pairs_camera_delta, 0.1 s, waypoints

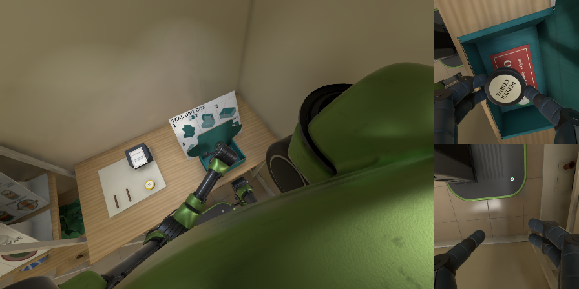R 156 375 984, 0 46 89, -52 -76 40, 60, tips 0 -39 145, 12 38 146, -12 38 146. L 17 83 861, -3 45 89, -16 -89 44, 49, tips 0 32 145, 12 -34 146, -12 -33 146. Base. Camera 1750, 0 -46 -89

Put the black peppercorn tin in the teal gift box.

R: position x=+0 y=+0 z=+0 grip=-1 thumb thumb_x=+0 thumb_y=+0 thumb_z=-1 index index_x=+0 index_y=+0 index_z=+0 middle middle_x=+0 middle_y=+0 middle_z=+0 | L: position x=+16 y=-26 z=+25 rotation rx=-0.6 ry=+3.2 rz=+3.8 grip=-14 thumb thumb_x=+0 thumb_y=-21 thumb_z=-6 index index_x=+0 index_y=+18 index_z=-4 middle middle_x=+0 middle_y=+17 middle_z=-4 | base forward=+0 left=+0 turn_left=+0.0
